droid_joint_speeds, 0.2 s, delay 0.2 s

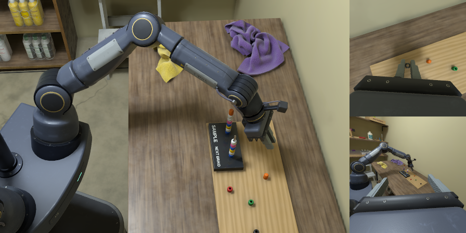R joints -75 -47 -60 88 11 78 100, 359 -314 394, 34 93 -14, 92 -29 27, 110. L joints 24 49 33 63 126 -48 14, 707 313 80, 50 0 -86, -1 -100 -1, 14. Torso joints 469. Base. Camera 691 -465 1176, -21 56 -80, 94 35 0

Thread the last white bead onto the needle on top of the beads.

[-0.01, 0.00, -0.01, 0.00, 0.00, 0.00, 0.00, 0.00, -0.09, -0.58, -0.01, 0.67, -0.01, 0.00, 0.54, 0.92, -0.001, 0.000, 0.000, 0.00]
